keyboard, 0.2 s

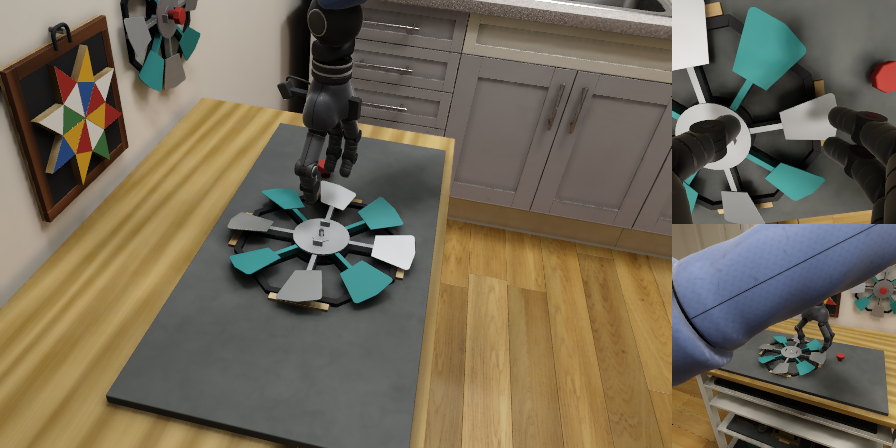R 18 520 799, 1 100 0, 43 0 90, 77, tips 0 -51 176, 15 49 178, -15 49 178. Base. Camera 609, 4 61 79, 100 -7 0

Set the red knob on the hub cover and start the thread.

> d1 w42 e8
